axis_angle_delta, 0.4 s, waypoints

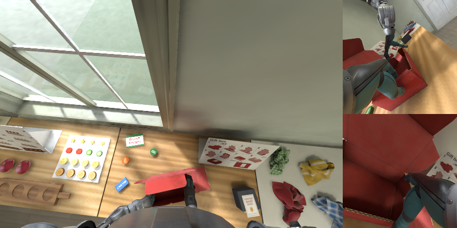R 20 -98 63, 7 1 -100, 100 -2 7, 96, tips 11 -31 113, 21 130 107, 2 134 107, -13 130 105. L -17 135 59, 26 -20 -94, -22 94 -26, 0, tips 15 -37 123, 16 -56 123, 7 -44 71, -10 -40 64. Base. Head 0 69. Camera 216 0 963, 36 0 -93, 0 -100 0

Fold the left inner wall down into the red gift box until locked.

right position: 0.0 -0.1 -0.3; rotation: 0.03 1.00 -0.08 1.1; thumb: 0.1 0.0 0.0; index: 0.0 0.0 0.0; middle: 0.0 -0.5 0.3; ring: 0.0 0.0 0.0
left position: 0.1 -0.1 0.0; rotation: -0.86 -0.08 0.50 0.2; thumb: 0.4 -2.6 -1.2; index: 0.4 2.1 -1.0; middle: 0.0 0.0 -0.5; ring: 0.0 0.0 -0.5
base: 0.0 0.0 0.0
head: 0.0 -0.1
